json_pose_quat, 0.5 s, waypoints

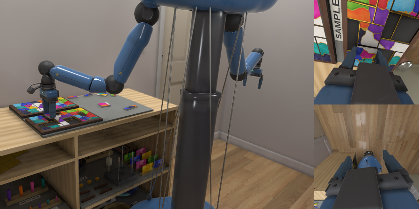R 403 -623 132, 0 0 -100, -78 -62 0, 94. L 159 664 56, 0 0 -100, -87 -50 0, 59. Base. Camera -1180 497 532, 92 -26 -30, -25 -97 6
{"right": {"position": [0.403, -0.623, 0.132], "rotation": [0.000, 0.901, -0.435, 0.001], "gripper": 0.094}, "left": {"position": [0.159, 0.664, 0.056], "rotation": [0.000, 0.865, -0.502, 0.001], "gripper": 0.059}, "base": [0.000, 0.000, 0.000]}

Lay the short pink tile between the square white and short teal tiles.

{"right": {"position": [0.403, -0.624, 0.131], "rotation": [-0.001, 0.901, -0.435, 0.001]}, "left": {"position": [0.157, 0.666, 0.052], "rotation": [-0.001, 0.863, -0.506, -0.001], "gripper": 0.054}}
